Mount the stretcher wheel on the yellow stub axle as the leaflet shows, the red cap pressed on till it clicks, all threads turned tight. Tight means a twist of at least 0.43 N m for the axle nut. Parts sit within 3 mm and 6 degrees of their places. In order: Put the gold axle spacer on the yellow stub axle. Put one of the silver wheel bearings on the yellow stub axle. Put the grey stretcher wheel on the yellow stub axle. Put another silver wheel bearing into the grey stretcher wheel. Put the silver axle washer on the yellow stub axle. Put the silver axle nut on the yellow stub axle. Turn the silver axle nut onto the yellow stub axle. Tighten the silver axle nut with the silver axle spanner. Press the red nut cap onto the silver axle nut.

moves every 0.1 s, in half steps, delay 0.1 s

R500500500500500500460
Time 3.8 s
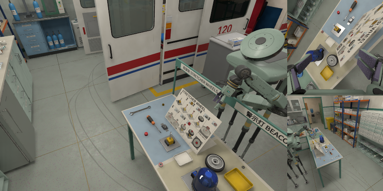C539 R609681454455588485536533587120e708680449

R498488499499500502460
R496470499496500507460
R493440498491500515460
R488408495489502520460e476488496
R486390493488502524460e460492488
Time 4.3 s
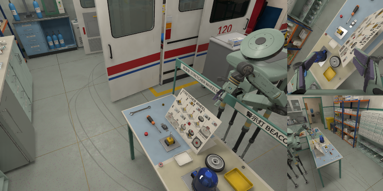C539 R608672454449584482533539586097e708678450

R486386493486500526460e448494483
R488402493488498524460e453494486
R490430494492498517464e467492492
R493458496497498511500e483494498
hold
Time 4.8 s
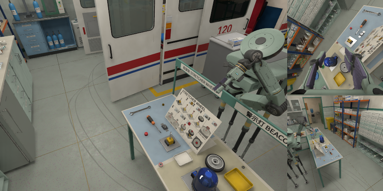C539 R605648452435571475525552582051e697676447

R500498500
hold
hold
Re488506493
Re471514485
Re457520478
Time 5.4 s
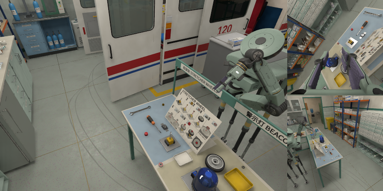C539 R605647452434570475524552582038e696676446

hold
Re483508492
hold
hold
hold
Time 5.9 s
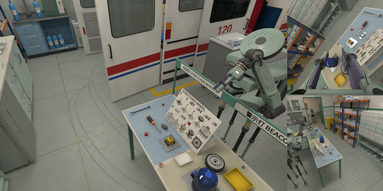C539 R605647452434570475524552582038e689679443

B498498497
B494494491
B488489482
B482483473
B476478464
B471473457
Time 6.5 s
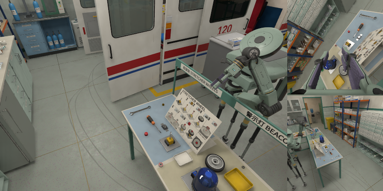C539 R602647463433570478528552581038e687679451

B466469450
B462466445
B458464439
B456462435
B454460433
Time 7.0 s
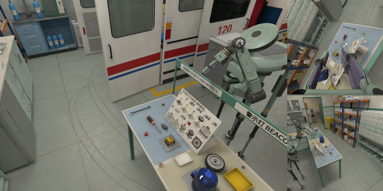C539 R599647509430570490542552574038e680679481

B452458430
B452459430
B452460431
B453460432
B456461436
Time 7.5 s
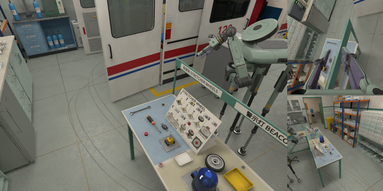C539 R609647570430570508559552562038e680679523

B459464440
B462467444
B467471451
B472475459
B477479466
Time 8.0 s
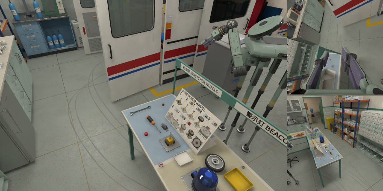C539 R629647620433570523571552548038e688679558

B483484474
B489489482
B494494491
hold
hold
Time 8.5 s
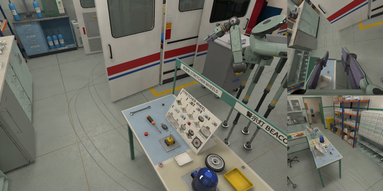C539 R640647638435570528575552541038e693679572

hold
hold
hold
hold
hold
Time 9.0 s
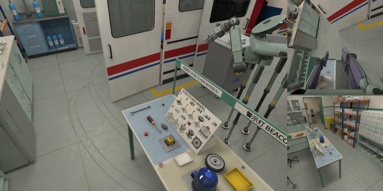C539 R640647637435570529575552541038e693679571

R498502499500498500500
R495512495503492497500
R486526487507480494500
R478542479511468489500
R472560472515458486500
R468576465519448485500
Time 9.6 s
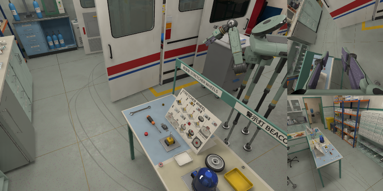C539 R636654634435573522569545557038e695681570

R470588458523442486500
R473596453525436485500e532528471
R477602450525434485500e537526469
R482604449524434488500e536526472
R489604451525436491500e533530475
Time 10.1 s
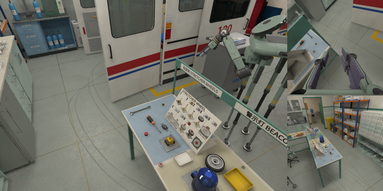C539 R629678623438579502531522593038e701688563

R496602453523438492500e533528477
R502590460521446494500e532526479
R506578467517454495500e526522483
R508562475514464498500e520518489
R506544484510474497500e514516490
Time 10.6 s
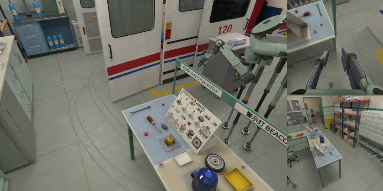C539 R628702612445583488483503599038e709695557

R504522491506486498500e509506496
hold
R502500499
hold
hold
hold
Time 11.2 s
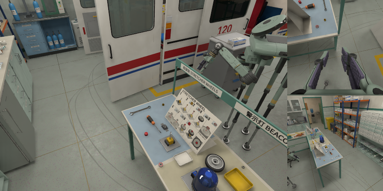C539 R629707610447584486475500597038e712696556

B503499501
B508496502
R498502501 B514493504
B520490505
B525487506
B530485508
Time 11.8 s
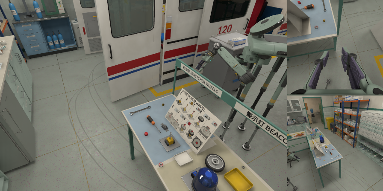C539 R625707613447584486474500597038e708697559

B535483509
B539480511
B544478512
B548476513
B552474513
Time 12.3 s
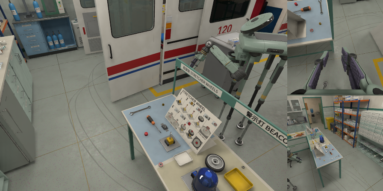C539 R611707622448584484470500596038e696697571

B556472514
B559470515
B561470516
B563469517
B566467518
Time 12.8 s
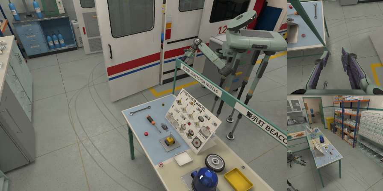C539 R588707636449584481466500594038e675697590

B567467518
B569466518
B569466518
B568466518
B568466518
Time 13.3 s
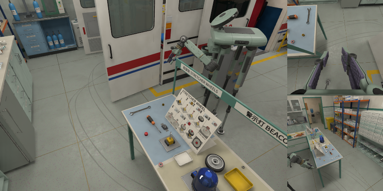C539 R559707651450584478459500591038e650697610

B567467517
B567467517
B565468517
B563469517
B560470516
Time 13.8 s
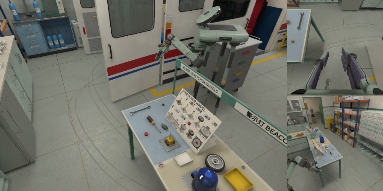C539 R530707663451584475454500589038e623697629

B556472515
B553474514
B550475513
B545477512
B541479511
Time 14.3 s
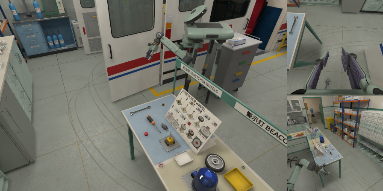C539 R505707672453584472449500586038e600697643

R502498499 B537481510
B532484508
B526487507
B521490506
B515492504
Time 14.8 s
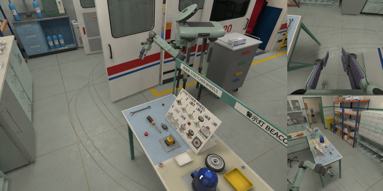C539 R490707677454584470446500584038e585696651

B510495502
hold
B503500501
B505501502
B510502503
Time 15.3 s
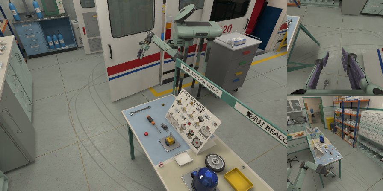C539 R486706678454584470445500584038e581696653

B515502503
B520503504
B524504506
B528505507
B532506508
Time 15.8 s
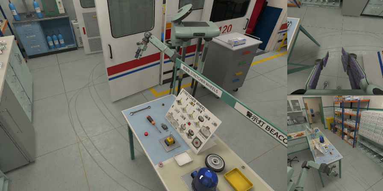C539 R478706675454584469444500583038e574697651

B536507508
B539508509
B543508510
B548509512
B551509513
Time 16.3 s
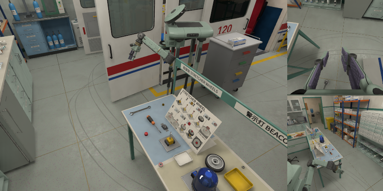C539 R461706666455584468442500581038e558697645

B555510513
B557511514
B560512515
B563512515
B565513515
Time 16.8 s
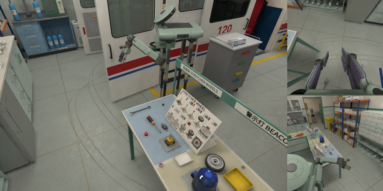C539 R436706653457584466438500578038e534697636

B568513516
B569513517
B572514518
B574515518
B575515518
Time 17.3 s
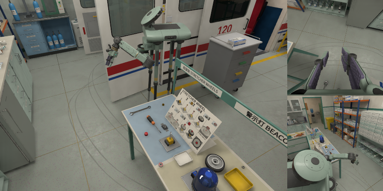C539 R407706634459584463433500574038e505697624

B575515518
B578515519
B577515519
B577515519
B578515519
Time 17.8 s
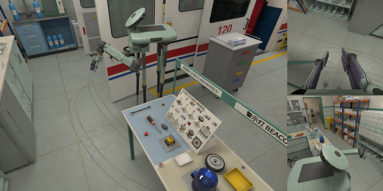C539 R374707611462584461428500570038e473697607

B576515518
B577515518
B577515519
B576515519
B575515518
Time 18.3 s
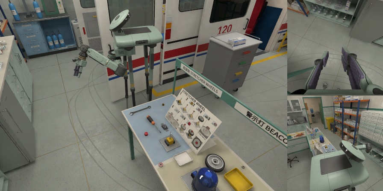C539 R343707586465584458424500565038e442697589

B572514517
B571514517
B568513517
B566513516
B565512516
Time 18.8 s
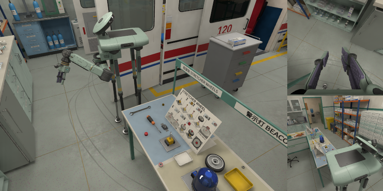C539 R316707560467584456420500560038e415697569

B562512515
B559511514
B555511513
B553510513
B551510513
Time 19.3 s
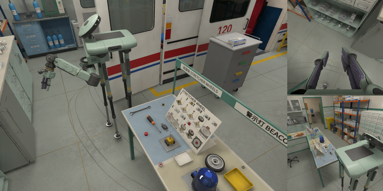C539 R295707537470584454417500555038e392697552

B546509511
B542508510
B538507509
B534506508
B530505507
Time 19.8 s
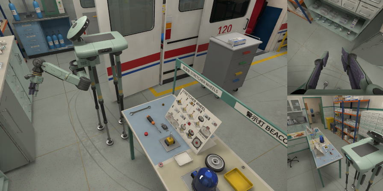C539 R279707519472584453415500552038e376696538

B525504506
B522504506
B517503504
B513503503
B508502502
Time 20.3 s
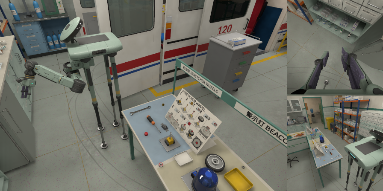C539 R271707509473584453413500550038e368696530

hold
B502500502
B502499505
B505499510
B508498514
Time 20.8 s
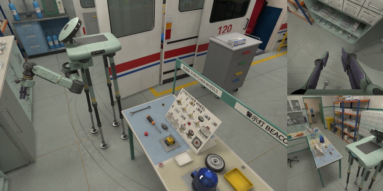C539 R270706507473584452413500549038e367696528

B510498519
B512497523
B515497527
B517497532
B519497535
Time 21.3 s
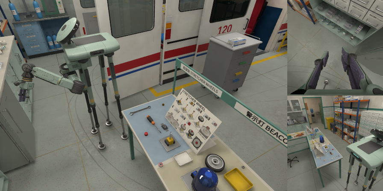C539 R274706498476584450410500543038e369697526

B521496540
B523495544
B525495548
B527495551
B530495556
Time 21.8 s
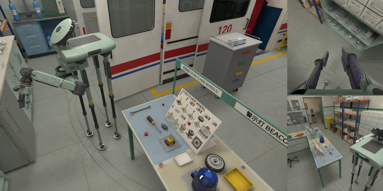C539 R284707481484584448404500529038e374697523

B531495559
B533494563
B534494565
B536494569
B537494570
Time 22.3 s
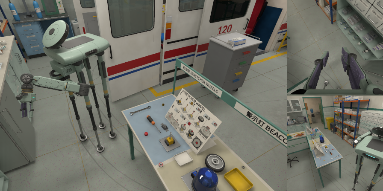C539 R303706459496584445400500508038e381697519

B540494574
B541494577
B542494578
B543493581
B543493581
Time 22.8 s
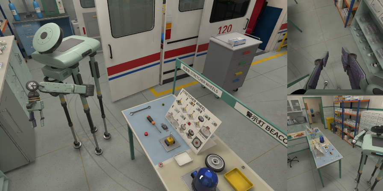C539 R333707438511584446402500481038e392697517

B544493584
B545493586
B545494585
B547493588
B547493589
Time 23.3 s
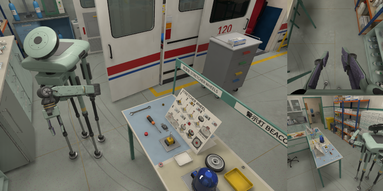C539 R370706425526584452412500452038e404697518

B548493590
B548493590
B547493588
B546493588
B547494589
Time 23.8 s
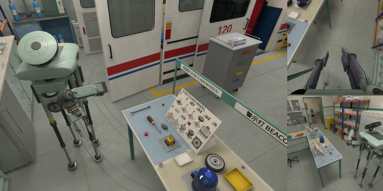C539 R413707424540584463432500427038e415697523

B547494588
B546493587
B545493585
B545493585
B544493582
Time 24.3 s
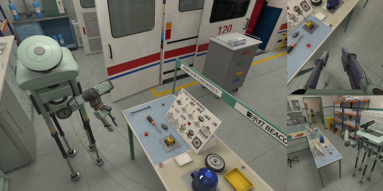C539 R454706437550584477458500409038e425697531

B543493581
B541494578
B540494577
B539494575
B537494570
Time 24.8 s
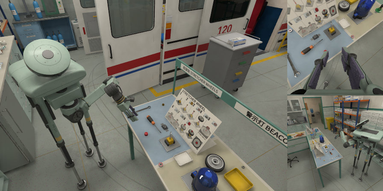C539 R486707459554584492486500401038e431697541

B537494569
B535494565
B533494562
B531495559
B529495556
